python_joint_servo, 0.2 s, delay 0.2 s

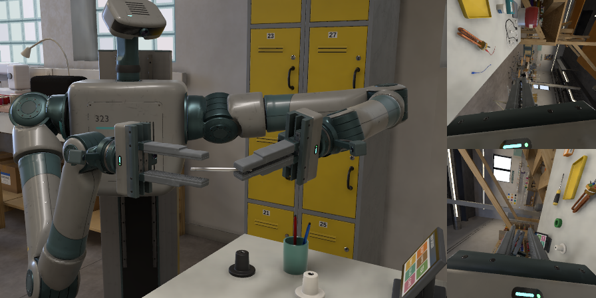R joints 35 -11 -31 128 -154 71 90, 558 189 242, 54 84 0, 0 0 -100, 34. L joints -36 97 36 126 -16 15 31, 561 262 241, 57 -81 -16, 26 -1 97, 5. Torso joints 547. Camera 1311 191 427, -98 5 -20, 5 100 1
right.servo_j([0.605, -0.200, -0.541, 2.230, -2.680, 1.239, 1.577])
right.gripper.move(0.034)
left.servo_j([-0.632, 1.702, 0.626, 2.207, -0.288, 0.260, 0.541])
left.gripper.move(0.005)
torso.move(0.547)

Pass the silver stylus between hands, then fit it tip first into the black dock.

right.servo_j([0.606, -0.200, -0.541, 2.230, -2.680, 1.241, 1.577])
right.gripper.move(0.000)
left.gripper.move(0.000)
